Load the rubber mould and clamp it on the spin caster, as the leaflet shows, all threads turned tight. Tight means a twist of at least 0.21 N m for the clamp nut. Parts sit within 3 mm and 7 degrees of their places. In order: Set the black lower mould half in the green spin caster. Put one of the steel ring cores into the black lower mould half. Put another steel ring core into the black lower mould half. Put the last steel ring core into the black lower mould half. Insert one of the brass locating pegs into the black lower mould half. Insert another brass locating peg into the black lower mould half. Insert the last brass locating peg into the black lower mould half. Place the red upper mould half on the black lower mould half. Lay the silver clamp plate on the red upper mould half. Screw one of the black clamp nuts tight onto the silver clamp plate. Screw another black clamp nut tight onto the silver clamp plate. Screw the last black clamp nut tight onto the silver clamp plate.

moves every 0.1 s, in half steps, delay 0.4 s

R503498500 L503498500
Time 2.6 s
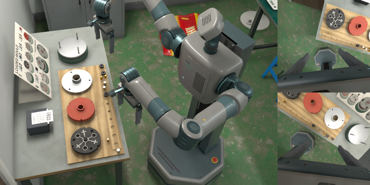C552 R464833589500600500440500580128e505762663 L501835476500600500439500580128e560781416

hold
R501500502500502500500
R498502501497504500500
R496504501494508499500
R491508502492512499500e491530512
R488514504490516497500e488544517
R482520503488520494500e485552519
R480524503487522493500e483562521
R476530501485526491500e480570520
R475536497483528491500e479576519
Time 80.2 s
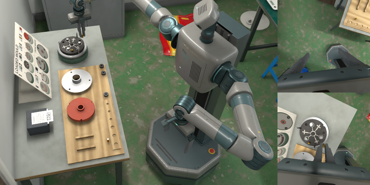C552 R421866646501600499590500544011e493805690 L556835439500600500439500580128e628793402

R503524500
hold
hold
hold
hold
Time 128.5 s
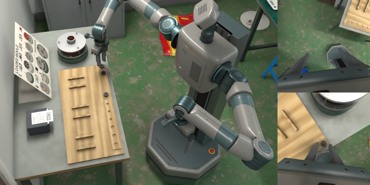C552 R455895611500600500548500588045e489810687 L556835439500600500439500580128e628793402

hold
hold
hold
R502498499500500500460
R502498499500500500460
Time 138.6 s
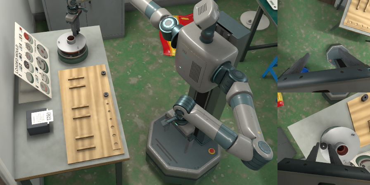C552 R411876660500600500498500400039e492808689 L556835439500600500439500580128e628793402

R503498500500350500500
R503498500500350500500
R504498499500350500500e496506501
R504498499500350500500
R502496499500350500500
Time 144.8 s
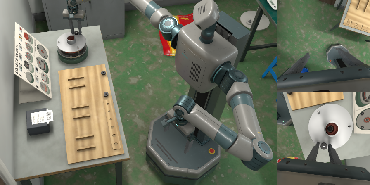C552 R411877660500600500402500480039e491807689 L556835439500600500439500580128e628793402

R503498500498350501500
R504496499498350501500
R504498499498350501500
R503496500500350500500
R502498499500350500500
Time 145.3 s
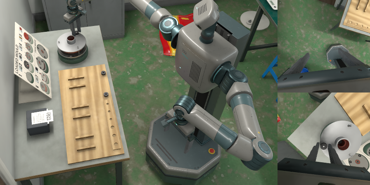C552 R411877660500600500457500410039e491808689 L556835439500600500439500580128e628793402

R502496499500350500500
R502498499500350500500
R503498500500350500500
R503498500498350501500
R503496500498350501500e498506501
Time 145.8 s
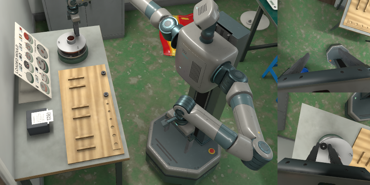C552 R411877660500600500556500417039e491808689 L556835439500600500439500580128e627793402

R503496500498350501500 Le498494501
R503496500500350500500
R503498500501350502500
R502498499501350502500e494506499
R503496498500350500500
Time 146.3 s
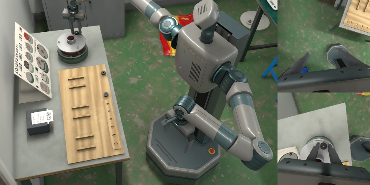C552 R411877660500600500600500506039e492808689 L556835439500600500439500580128e628793402

R503496498500350500500
R504498499500350500500
R503498500500358500500
R503496500500396500500
R503496500500440500500
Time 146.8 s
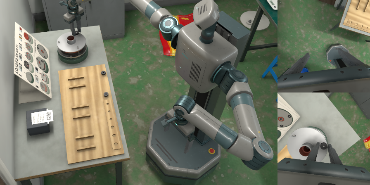C552 R411877660500600500537500593039e492808689 L556835439500600500439500580128e628793402

hold
R503498500501492502461
hold
hold
hold
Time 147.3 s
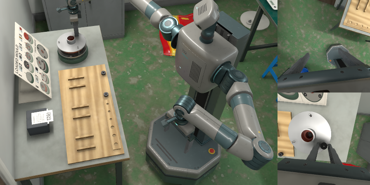C552 R411877660500600500481500598038e492808689 L556835439500600500439500580128e628793402

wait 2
R503498498500546500500
R503498498500592500500
R503498498500630500500
R502498499500644500500
R503498500500650500500
R503498500500650500500
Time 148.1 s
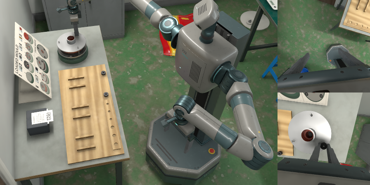C552 R411877660500600500500500600027e492808689 L556835439500600500439500580128e628793402

R503498500500650500500e496508498 Le497498500
R503498500500650500500
R504498499500650500500
R504498499500652500500
R504498499500650500500
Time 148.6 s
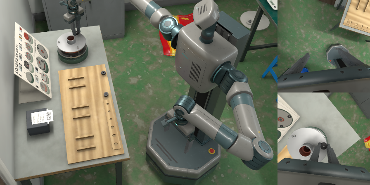C552 R411877660500600500584500554027e492807689 L556835439500600500439500580128e628793402

R504498499500650500500
R504498499500650500500
R504498499500650500500
R504498499500650500500
R504498499500650500500
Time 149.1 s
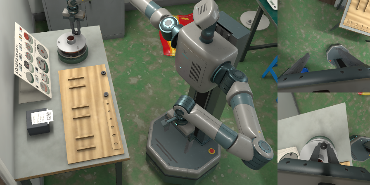C552 R411877660500600500593500465027e492808689 L556835439500600500439500580128e628793402

R504498499500650500500
R504498499500650500500
R504498499500650500500
R504498499500652500500e497506500
R504498499500652500500
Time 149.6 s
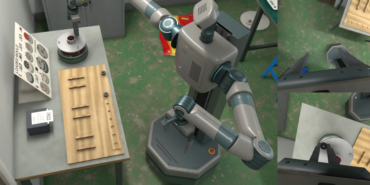C552 R411877660500600500517500402027e492807689 L556835439500600500439500580128e628793402

R504498499500650500500
R504498499500650500500
R504498499500650500500
R503498498500650500500
R503498498500650500500
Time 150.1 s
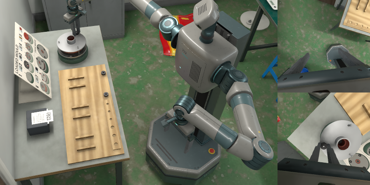C552 R411877661500600500424500435027e492808689 L556835439500600500439500580128e628793402

R503498498500650500500
R503498498500642500512
R503498498500604500500
R503498498500560500500
R503496500
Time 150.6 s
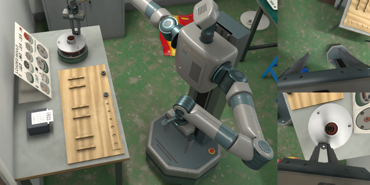C552 R411877661500600500405500532027e491807689 L556835439500600500439500580128e628793402

R503496500500500500500
R503496500500458500500
R503496500500414500500e498508501
R503498500498378501500
R503498500498362501500
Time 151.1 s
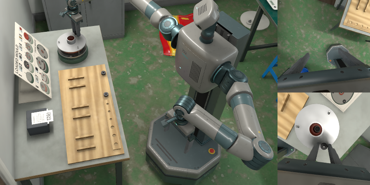C552 R411877660500600500437500578039e491807689 L556835439500600500439500580128e628793402

R503498500500358500500
R503496500501356502500
R502496499501356502500
R503496500500356500500
R503498500500356500500
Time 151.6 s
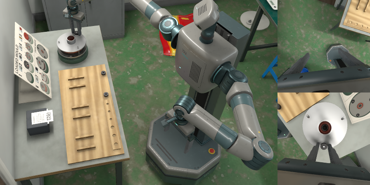C552 R411877660500600500403500524039e492808689 L556835439500600500439500580128e628793402

R503498500500356500500
R502498499498356501500
R502496499498356501500
R504496499500356500500
R504496499500356500500
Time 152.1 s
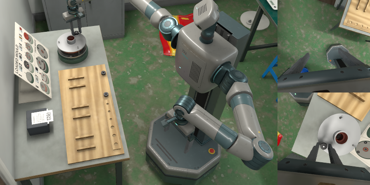C552 R411877660500600500427500432039e491808689 L556835439500600500439500580128e628793402

R503496500500356500500e497508500
R503496500500356500500
R502498499498356501500
R503498500500356500500
R503498500500356500500
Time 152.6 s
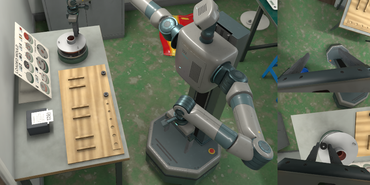C552 R411877660500600500518500402039e491807689 L556835439500600500439500580128e628793402

R503496500500356500500
R502496499500356500500
R502498499500362500500
R503498500500400500500
R503498500498442501500
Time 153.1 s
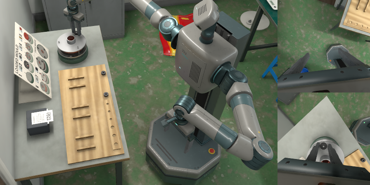C552 R411877660500600500596500470039e491808689 L556835439500600500439500580128e628793402

hold
R504496499500494500461
hold
hold
R504496499500500500500
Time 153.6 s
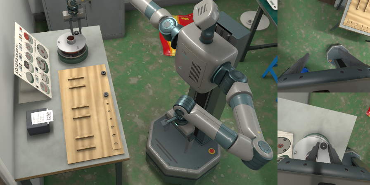C552 R411877660500600500594500533039e492807689 L556835439500600500439500580128e628793402

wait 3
R504496499500546500500
R504496499500592500500
R504496499500630500500
R504496499500644500500
R504496499500648500500
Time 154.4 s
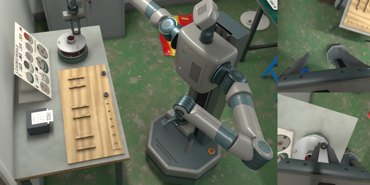C552 R411877660500600500594500533028e492807689 L555835439500600500439500580128e628793402

R504496499500650500500
R504496499500650500500
R504496499500650500500
R504496499500650500500
R504496499500650500500
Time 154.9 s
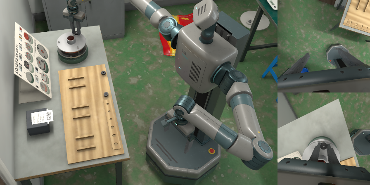C552 R411877660500600500586500449028e492807689 L555835439500600500439500580128e628793402

R504496499500650500500
R504496499500650500500
R504496499500650500500e494510499
R504496499500644500500
R504496499500606500500
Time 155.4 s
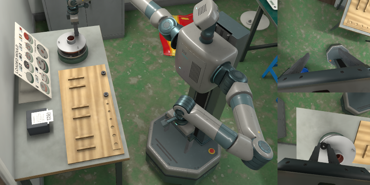C552 R411877660500600500500500400028e492807689 L555835439500600500439500580128e628793402

hold
hold
R503496500500508500500
hold
hold
